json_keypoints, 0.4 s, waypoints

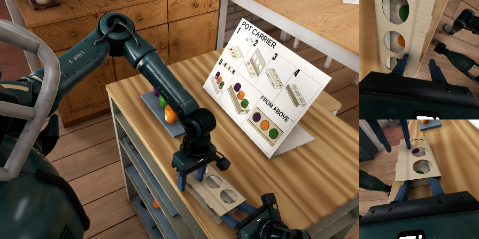R 502 70 16, -29 84 -47, 95 32 0, 46. L 419 170 51, -9 -4 -100, -94 -32 10, 53. Camera 226 -325 769, 23 70 -68, 95 -30 0
{"right": {"points": [536.7, -30.1, 72.1, 471.1, 59.5, 15.7, 533.8, 80.9, 15.8]}, "left": {"points": [430.3, 174.6, 170.6, 384.8, 158.6, 54.7, 453.9, 182.0, 47.5]}}

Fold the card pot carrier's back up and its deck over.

{"right": {"points": [535.8, -31.6, 59.8, 469.8, 55.4, 0.0, 532.3, 77.3, -0.5]}, "left": {"points": [435.8, 176.6, 170.2, 387.2, 159.9, 55.7, 456.2, 183.2, 46.6]}}
